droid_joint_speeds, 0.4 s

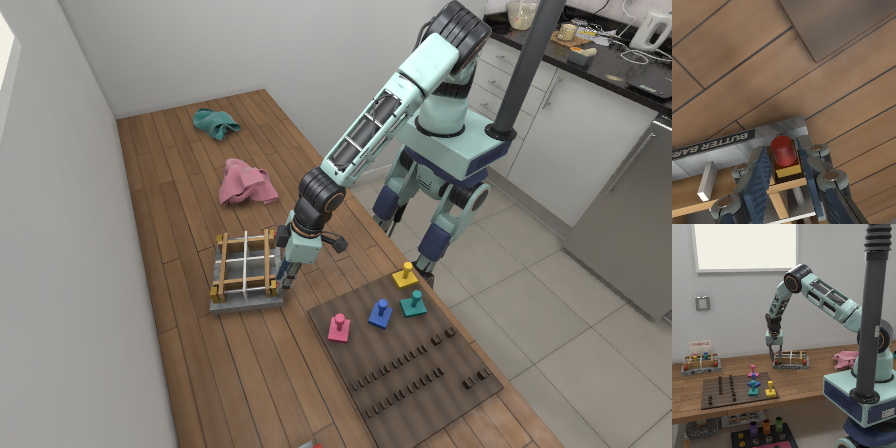R joints -36 54 -29 86 16 31 36, 658 117 75, 30 -16 -94, 47 88 0, 28. Torso joints 403. Camera 855 566 765, -42 -55 -72, -80 60 2

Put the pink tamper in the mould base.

[-0.16, -0.31, 0.10, 0.15, -0.15, 0.03, -0.26, 0.72, 0.000]
